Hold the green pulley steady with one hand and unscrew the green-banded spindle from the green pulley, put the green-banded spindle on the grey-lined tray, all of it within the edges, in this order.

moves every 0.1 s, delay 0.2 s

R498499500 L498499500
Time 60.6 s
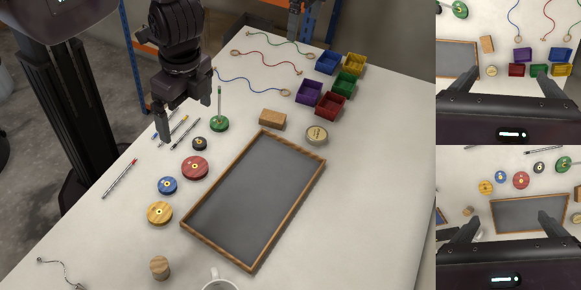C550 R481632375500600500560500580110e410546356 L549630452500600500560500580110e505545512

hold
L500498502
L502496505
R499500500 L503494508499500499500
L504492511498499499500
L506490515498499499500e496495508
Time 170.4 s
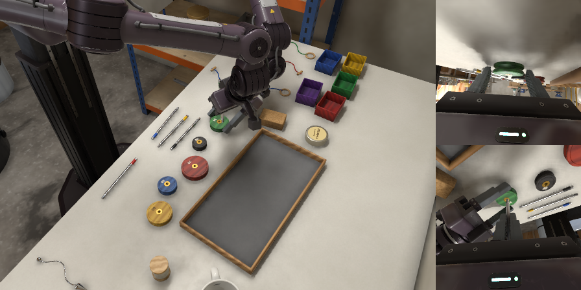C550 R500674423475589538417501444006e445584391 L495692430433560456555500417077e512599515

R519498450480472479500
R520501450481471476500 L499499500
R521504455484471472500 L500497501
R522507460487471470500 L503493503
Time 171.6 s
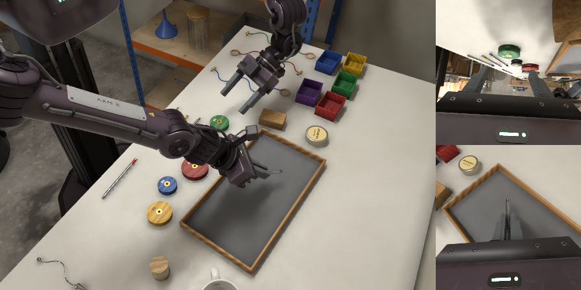C550 R525684379571567521528502404006e418588352 L507677437434560456556500417077e512591521

R500512498503494493500 L516477512
R499509500 L512481509
R498506500 L508487506
R498503499 L504491504
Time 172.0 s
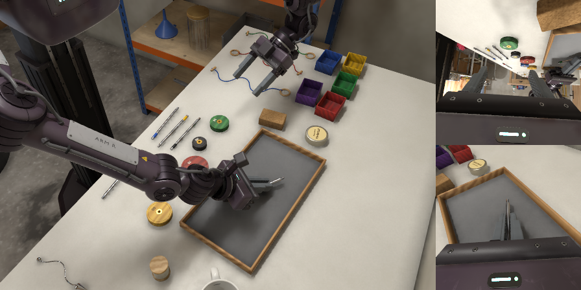C550 R527691377577553536542500409007e414604353 L516666443434560456556500417077e512583524

R498502499
L499498500
hold
hold
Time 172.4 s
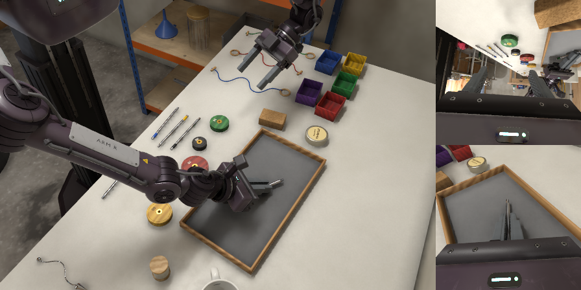C550 R527692377577553535542500409007e414604353 L517664444433560456555500417077e512582523

R498499500500500500510
hold
R499499500500500499500
hold
hold
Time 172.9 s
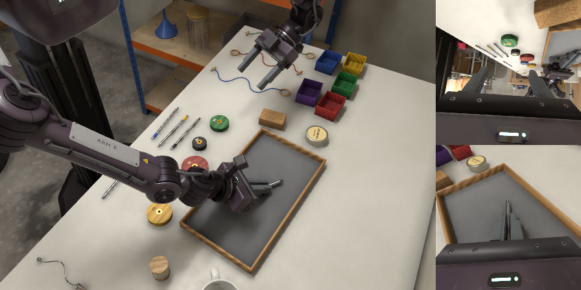C550 R527692377577553535542500409010e414604353 L517664444433560456555500417077e512582523

hold
R499498500
R499495500
R498491500500500500507
R495484499
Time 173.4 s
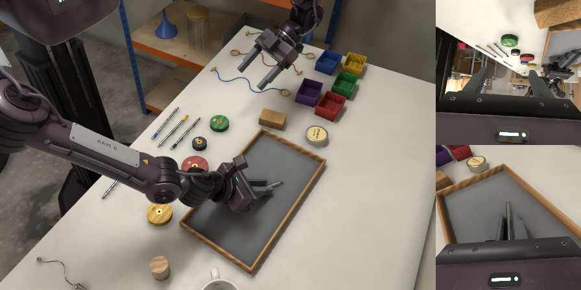C550 R527692377577553535542500409017e414604353 L517664444433560456555500417077e512582523

R493475498500500500522
R490467495
R486462494500500500518
R484461494
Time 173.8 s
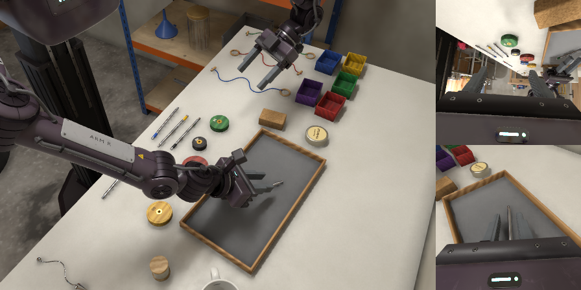C550 R525683376577553535541500409039e410596348 L517664444433560456555500417077e512582523

R485465494500500500507
R490474496
R494483498e497488498
R497492499
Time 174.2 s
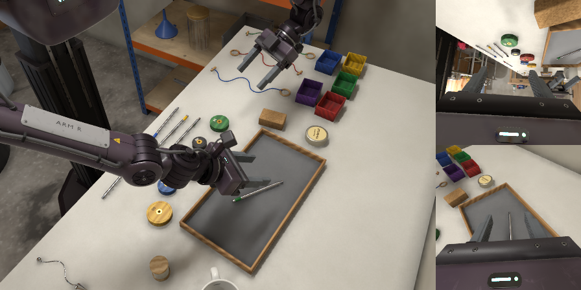C550 R519669374577553535541500409059e403587343 L517664444433560456555500417077e512582523

L499500500
R498500500
hold
hold
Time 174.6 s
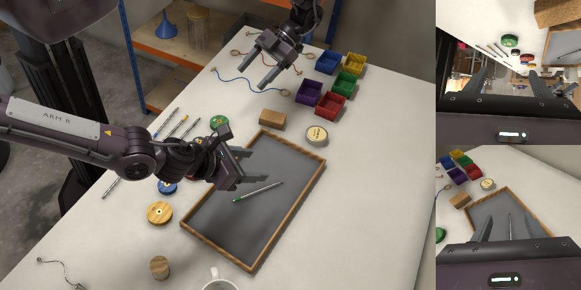C550 R518665373577553535541500409059e401584342 L517664444433560456555500417077e512582523

hold
hold
hold
hold
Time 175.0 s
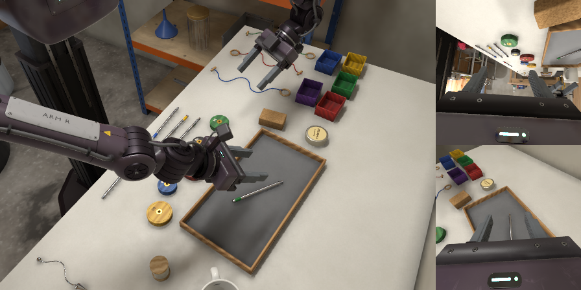C550 R518664373577553535541500409059e401584342 L517664444433560456555500417077e512582523

hold
hold
hold
hold
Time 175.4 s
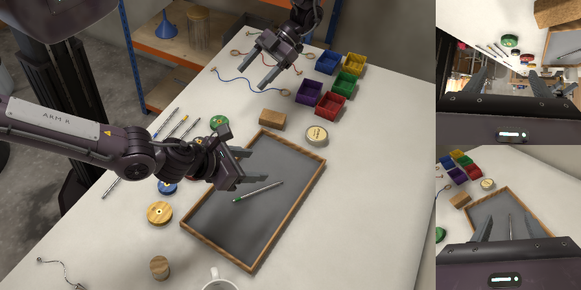C550 R518665373577553535541500409059e401584342 L517664444433560456555500417077e512582523

done
